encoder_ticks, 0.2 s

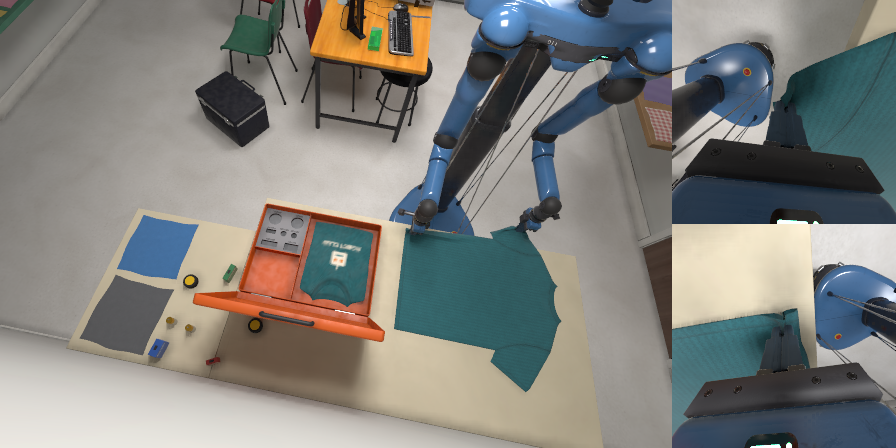R joints 7 -4 89 0 -85 -97, 402 -254 27, 0 0 -100, -100 0 0, 4. L joints 8 -23 106 0 -83 -98, 283 244 32, 0 0 -100, 100 0 0, 3. Torso joints 815. Base. Camera 1086 -560 1377, -43 -3 -90, -18 98 5
2124,2002,3061,2047,1077,947,4,2138,1790,3251,2049,1104,934,3,815,0,0,2048

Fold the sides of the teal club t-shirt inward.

2127,1978,3086,2047,1077,944,0,2145,1768,3264,2048,1112,927,1,815,0,0,2048
